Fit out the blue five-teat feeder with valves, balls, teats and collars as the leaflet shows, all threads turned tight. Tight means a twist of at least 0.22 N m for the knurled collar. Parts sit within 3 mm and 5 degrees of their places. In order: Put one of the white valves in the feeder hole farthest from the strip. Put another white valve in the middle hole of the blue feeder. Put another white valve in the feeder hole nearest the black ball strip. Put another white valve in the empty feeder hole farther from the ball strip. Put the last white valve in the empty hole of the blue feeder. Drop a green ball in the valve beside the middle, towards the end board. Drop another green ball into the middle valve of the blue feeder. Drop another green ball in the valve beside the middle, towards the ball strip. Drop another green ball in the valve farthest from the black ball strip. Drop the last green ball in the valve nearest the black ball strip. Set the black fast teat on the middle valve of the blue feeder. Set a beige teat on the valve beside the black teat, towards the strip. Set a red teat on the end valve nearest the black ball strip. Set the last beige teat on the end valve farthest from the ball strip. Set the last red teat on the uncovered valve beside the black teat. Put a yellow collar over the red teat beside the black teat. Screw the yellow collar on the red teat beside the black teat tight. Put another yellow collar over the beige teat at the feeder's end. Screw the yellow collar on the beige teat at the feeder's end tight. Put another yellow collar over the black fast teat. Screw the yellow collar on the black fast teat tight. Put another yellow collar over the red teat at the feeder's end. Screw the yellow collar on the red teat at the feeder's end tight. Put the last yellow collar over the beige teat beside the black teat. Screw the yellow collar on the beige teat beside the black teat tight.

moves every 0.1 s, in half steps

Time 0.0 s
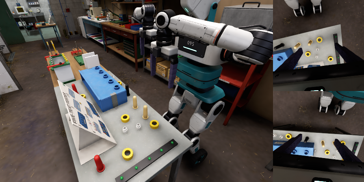C535 R514583463500600500548500412128e501528536 L525586392500600500548500412128e584534348

hold
R494502506500512500500
R486504516500532500500
R473506529500558500500
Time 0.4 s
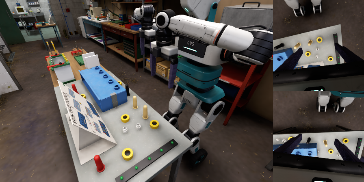C535 R512583466500600500533500405128e502529538 L525586392500600500548500412128e584534348

R464508540500582500500e515508545
R456510547500594500500e520510549
R455512548500600500500e518514548
R453512549500602500500e517520546
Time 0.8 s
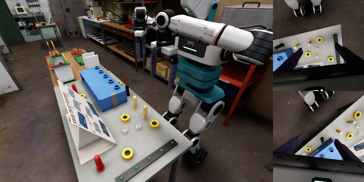C535 R503586476500600500462500408128e505531548 L525586392500600500548500412128e584534347

R453512549501602502500e517518541
R453512549501602502500e518518539
R455510548500602500500e517518534
R456510550500602500500e516522533
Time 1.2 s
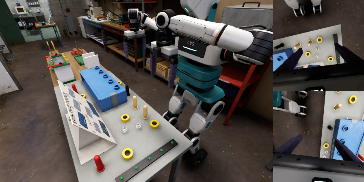C535 R492588486500600499408500461128e509536557 L525586392500600500548500412128e584534347

R454512551500602500500e516520528
R453512549503602501500e514516526
R453510549503602501500e511518521
R455512548501602502500e513516520
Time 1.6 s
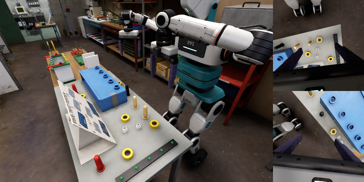C535 R482591497500600500407500537128e512540563 L525586392500600500548500412128e584534347

R455512548500600500500
R455510548500600500500
R456512550501600502500
R458512546501594502500
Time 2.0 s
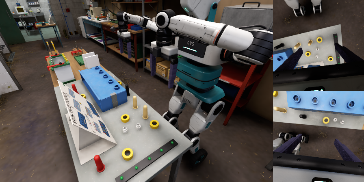C535 R472593508500600500458500591128e515544567 L525586392500600500548500412128e584534347

R463510538501582502500
R472506530501562502500e505498504
R480504520500544500500e504496502
R489502509500524500500
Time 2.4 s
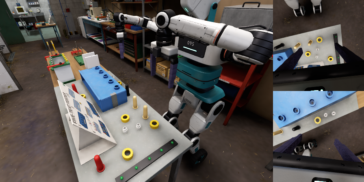C535 R467595514500600499500501600128e516545568 L525586392500600500548500412128e584534347

R496502505
R498500501501502502500
R500498500
hold
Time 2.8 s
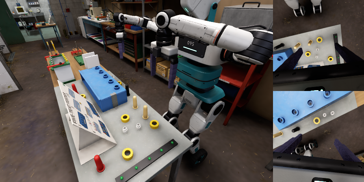C535 R467595514500600500502500600128e516545568 L525586392500600500548500412128e584534348

hold
B500500498
B500500492
B500500484
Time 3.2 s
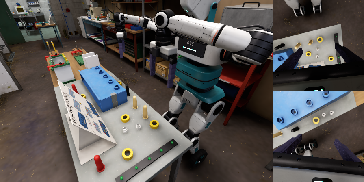C535 R467595516500600500503500600128e517545569 L524586393500600500547500412128e583534348

B500500475
R501500502 B500500467
L498500501 B500500460
R501500502 B500500453
